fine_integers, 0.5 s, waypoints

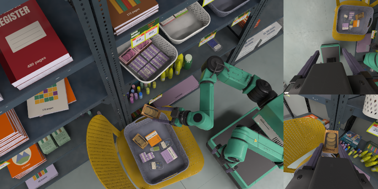R 541 -382 891, 51 -68 -53, -80 -59 0, 51. L 455 -42 979, 0 0 -100, 0 -100 0, 80. Camera 802 -51 2200, -18 -32 -93, -83 55 -3
54052,-38192,89076,21576,-10910,12049,5117,45511,-4236,97947,-31389,-7,58,8000

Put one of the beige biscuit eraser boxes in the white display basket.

53596,-38613,90866,21611,-10994,11958,4240,45534,-4267,97940,-31398,-2,33,8000
